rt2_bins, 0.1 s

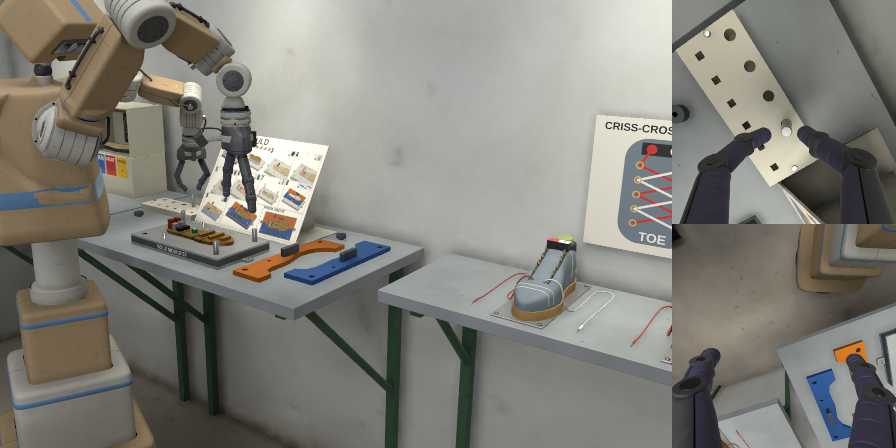R 328 -343 255, 0 0 -100, 0 100 0, 126, tips 0 -74 146, 0 74 147. L 479 512 88, 2 20 -98, 100 -10 0, 26, tips 0 22 146, 0 -21 147. Base. Camera -139 -1639 593, 45 85 -28, 88 -47 0

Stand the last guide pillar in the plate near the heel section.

0 128 128 128 128 128 128 0 128 128 128 128 128 128 128 128 128 128 128 128 201 128 128 128 128 128 128 128 128 128
